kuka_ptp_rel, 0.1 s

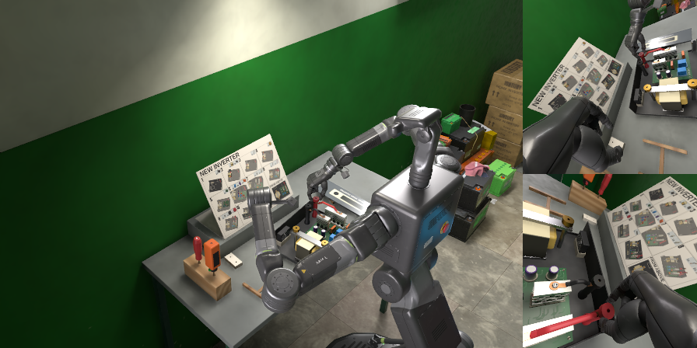R joints 98 42 -120 104 83 -28 10, 464 -101 111, 0 0 -100, 56 83 0, 11, tips 14 28 124, 15 64 125, 7 44 63, -10 41 57, -22 41 52. L joints 43 83 -27 123 99 -69 -8, 367 303 273, 0 0 -100, -71 71 0, 19, tips 15 -23 124, 15 -71 125, 6 -43 74, -10 -40 66, -22 -39 59. Torso joints 367. Base. Camera -531 1197 1375, 58 -57 -57, -70 -71 -1

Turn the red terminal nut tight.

R: PTP_REL {A1 -1.06, A2 0.20, A3 1.36, A4 1.54, A5 -6.81, A6 -3.10, A7 10.14}
R: GRIP(0.0)
R: SET_ring({ring_x -0.3, ring_y 1.2, ring_z -0.5})
R: SET_little({little_x -0.5, little_y 1.3, little_z -1.2})
L: PTP_REL {A1 -0.11, A2 0.13, A3 -0.02, A4 0.06, A5 0.03, A6 0.17, A7 -0.04}
L: GRIP(19.0)
